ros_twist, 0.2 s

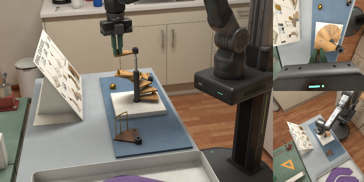R 642 -46 1120, 0 0 -100, -97 23 0, 10. Base. Camera 1287 1057 1572, -49 -75 -44, -83 56 -3

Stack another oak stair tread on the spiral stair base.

twist: {linear: {x: 0.000, y: 0.004, z: -0.054}, angular: {x: 0.00, y: 0.00, z: 0.00}}
gripper: {position: 0.000}
cmd_vel: {linear: {x: 0.000, y: 0.000}, angular: {z: 0.00}}
